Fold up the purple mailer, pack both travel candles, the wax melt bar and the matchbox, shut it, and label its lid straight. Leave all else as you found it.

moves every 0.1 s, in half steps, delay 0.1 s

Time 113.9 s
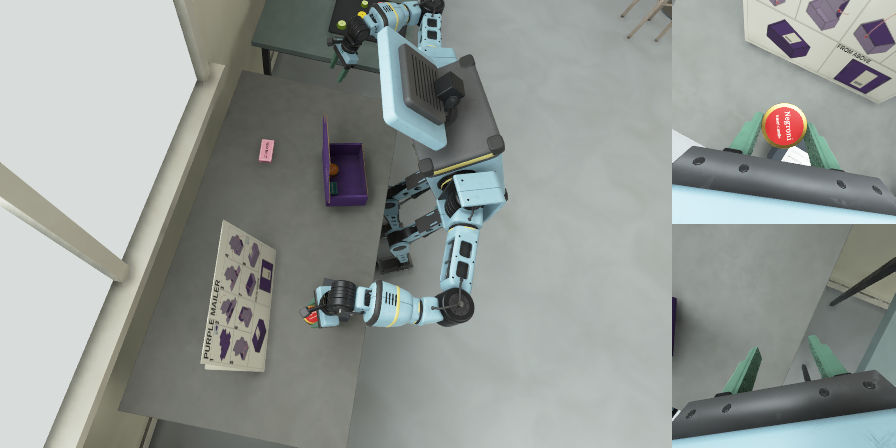C567 R529835555469594486458500591067e618784594 L512823306466594495484500599056e607780306

R418516408500462500500
R418516408500462500500
R421516409500462500500
R421514411500462500500
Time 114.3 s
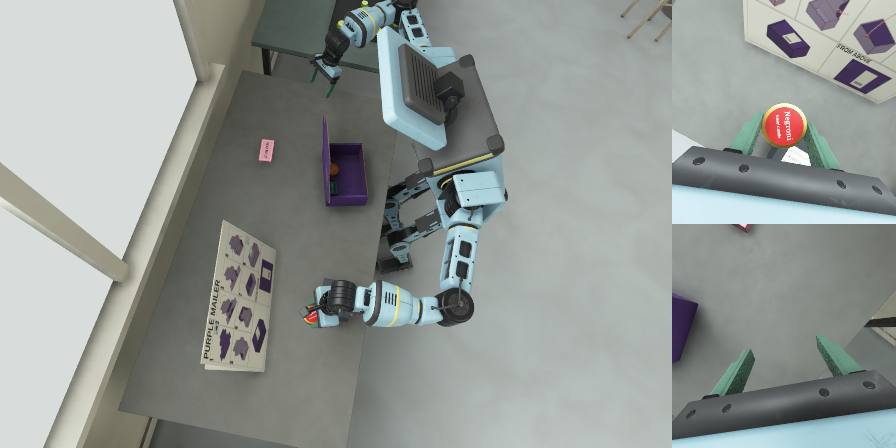C567 R511838536475594477434500575086e591782594 L512823306467594495484500599056e607780306

R421514411498462501500e383494455
R421514411498462501500e388494444
R422514413501462502500e390496433
R422516413501462502500e396502424
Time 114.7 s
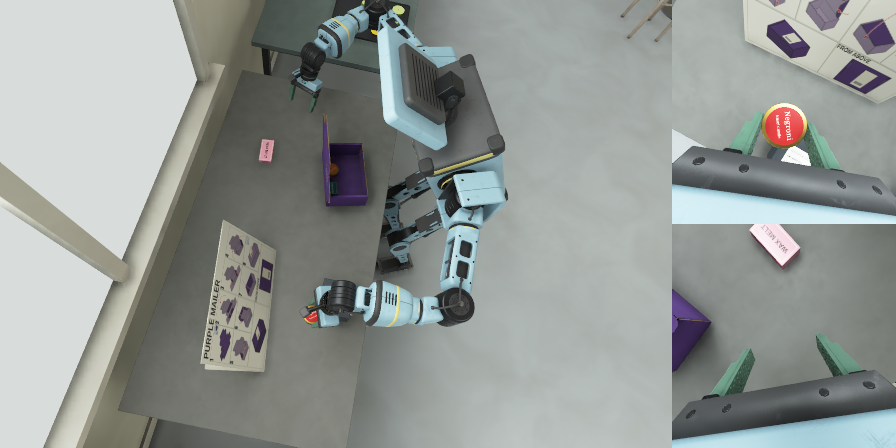C567 R494841517483594471415501552086e564781584 L512823306466594495484500599056e607780306

R421514411500464500500e405506417
R421514411498464501500e411506408
R422518413500462500500
R424514416501464502500
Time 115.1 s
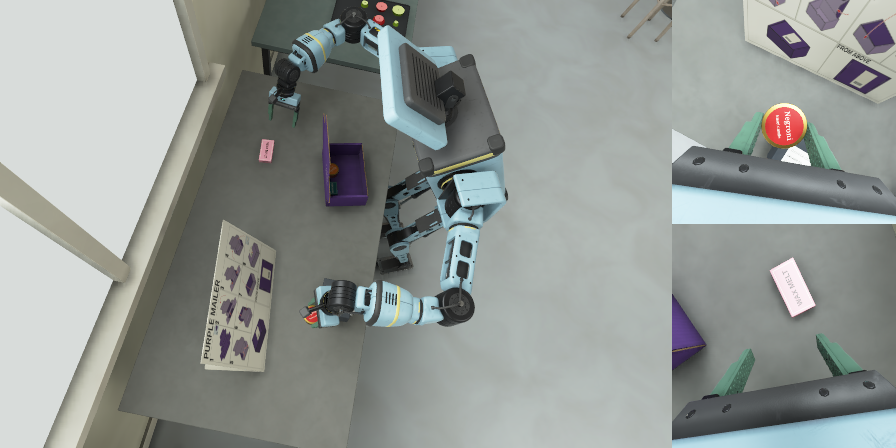C567 R476845498492594467404501526086e542781566 L512823306467594495484500599056e607780306

R436510430500470503500
R457510452500480503500
R477504477500490500500
hold
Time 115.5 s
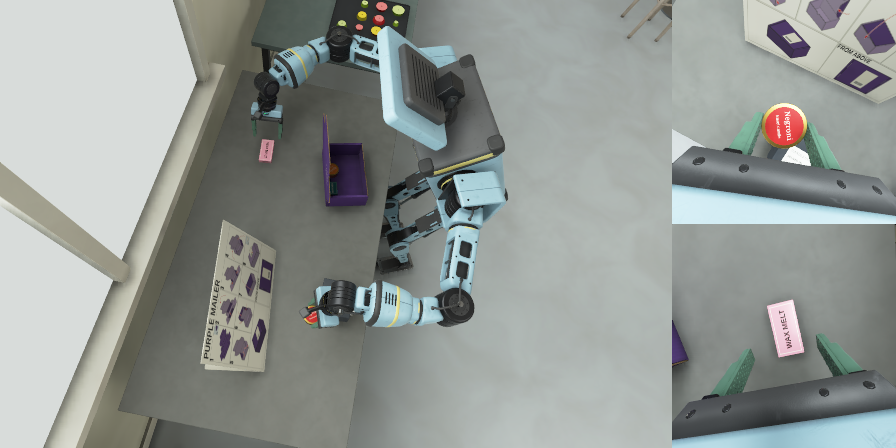C567 R464847484498594466400500506086e530785545 L512823306467594495484500599056e607780306

hold
hold
R500500500
hold
R499516496500500500490
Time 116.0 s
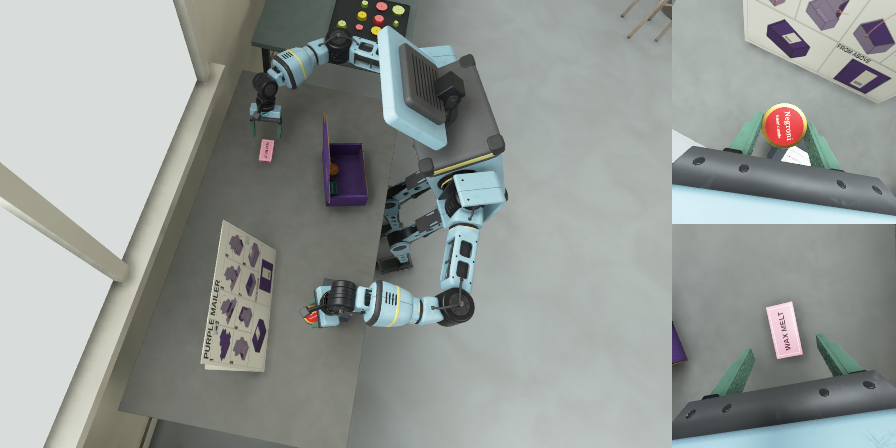C567 R463847484498594466400501506086e529786543 L512823306466594495484500599056e607780306

R497544485
R497558478501502502495
R498556477
R499544484e493518480
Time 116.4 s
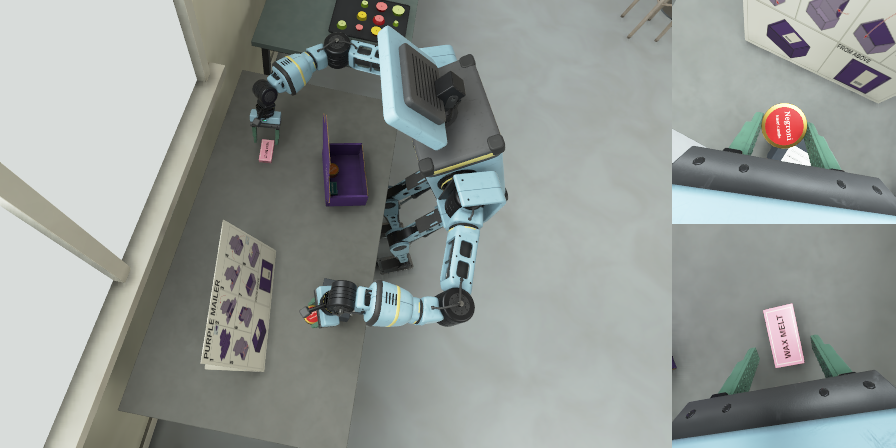C567 R463854481498594466400500507072e528790540 L512823306466594495484500599056e607780306

R500532486e497510485
R500522493498500501493
R500512497
R500506500500500500482
